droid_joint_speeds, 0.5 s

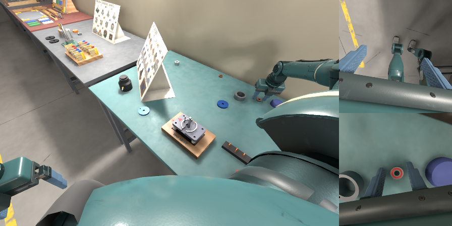R joints 72 81 -108 47 112 -49 6, 347 -753 16, 17 -18 -97, -70 -72 1, 44. L joints 103 58 -107 135 -89 81 -104, 318 200 154, -1 0 -100, 0 -100 0, 110. Torso joints 460. Base. Head -30 48. Camera 97 -39 526, 58 -33 -74, -50 -87 0

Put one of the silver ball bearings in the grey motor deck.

[0.00, 0.00, 0.00, 0.00, 0.00, 0.00, 0.00, 1.00, 0.00, 0.00, 0.00, 0.00, 0.00, 0.00, 0.00, 0.00, 0.000, 0.000, 0.000, 0.000, 0.00, 0.00]
